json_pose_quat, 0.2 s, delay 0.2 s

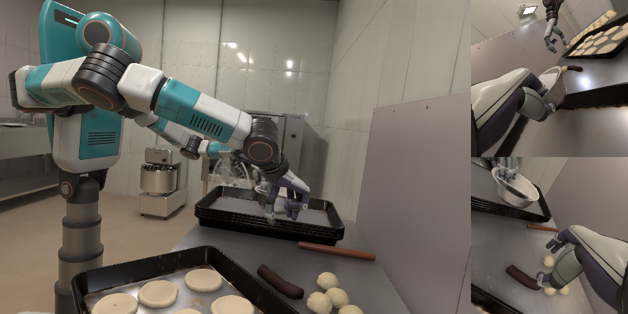R 698 -67 174, 0 8 -100, 53 85 7, 54, tips 15 14 122, 24 83 123, 6 81 123, -9 32 78, -18 33 70. L 574 252 138, 26 -30 -92, -61 69 -40, 0, tips 13 -41 121, 19 -57 121, 4 -52 122, -12 -52 119, -27 -65 107. Camera 795 -737 399, -32 94 -14, 94 34 9
{"right": {"position": [0.698, -0.067, 0.174], "rotation": [0.011, -0.275, -0.961, -0.038], "gripper": 0.054, "thumb": [0.015, 0.014, 0.122], "index": [0.024, 0.083, 0.123], "middle": [0.006, 0.081, 0.123], "ring": [-0.009, 0.032, 0.078], "little": [-0.018, 0.033, 0.070]}, "left": {"position": [0.574, 0.252, 0.138], "rotation": [0.070, -0.345, 0.916, -0.192], "gripper": 0.000, "thumb": [0.013, -0.041, 0.121], "index": [0.019, -0.057, 0.121], "middle": [0.004, -0.052, 0.122], "ring": [-0.012, -0.052, 0.119], "little": [-0.027, -0.065, 0.107]}}

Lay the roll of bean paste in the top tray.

{"right": {"position": [0.709, -0.078, 0.101], "rotation": [0.001, -0.293, -0.956, -0.003], "gripper": 0.053, "thumb": [0.015, 0.013, 0.122], "index": [0.024, 0.082, 0.123], "ring": [-0.009, 0.031, 0.077], "little": [-0.018, 0.033, 0.071]}, "left": {"position": [0.568, 0.336, 0.139], "rotation": [0.089, -0.420, 0.883, -0.190], "thumb": [0.012, -0.065, 0.109], "index": [0.020, -0.045, 0.117], "middle": [0.005, -0.044, 0.117], "ring": [-0.012, -0.047, 0.117]}}
